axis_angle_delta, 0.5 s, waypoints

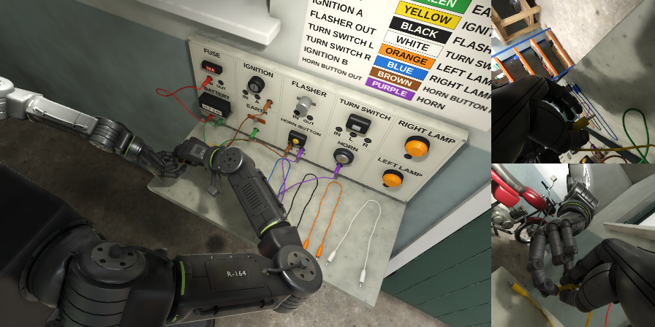R 428 -27 125, 11 53 -84, -9 85 52, 4, tips 12 28 104, 20 43 106, 6 46 105, -9 36 47, -18 35 43. L 423 -16 111, 77 -51 -39, 63 72 30, 21, tips 12 -23 104, 20 -56 105, 5 -57 105, -9 -34 53, -18 -33 47. Base. Camera 85 -420 868, 47 27 -84, 48 -88 -1

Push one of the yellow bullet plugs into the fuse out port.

right position: 0.0 0.0 0.0; gripper: 0.0; thumb: 0.3 1.1 -0.3; index: -0.1 -0.3 -0.2; middle: 0.0 -0.4 -0.2; ring: 0.0 0.0 0.0; little: 0.1 -0.1 0.0
left position: -1.6 1.2 0.7; rotation: -0.52 0.78 0.36 0.6; gripper: 2.1; thumb: -0.1 0.0 0.0; index: 0.0 -0.1 0.0; middle: 0.0 0.0 0.0; ring: 0.0 0.0 0.1; little: 0.0 0.0 0.2
base: 0.0 0.0 0.0
